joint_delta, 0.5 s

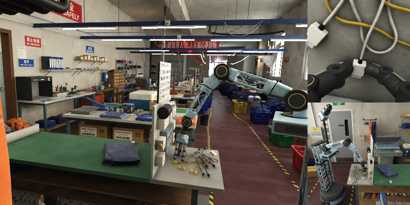R joints 2 67 11 88 -29 16 -89, 823 75 23, 19 4 -98, -44 90 -5, 16, tips 0 -21 175, 30 114 165, 0 19 176, -30 113 166. Torso joints 711. Base. Camera 139 1655 702, 50 -85 -15, -86 -51 3

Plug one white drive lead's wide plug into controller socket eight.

R505468506519501514500486t500512496i500485510m500481493r500485510 B500500500
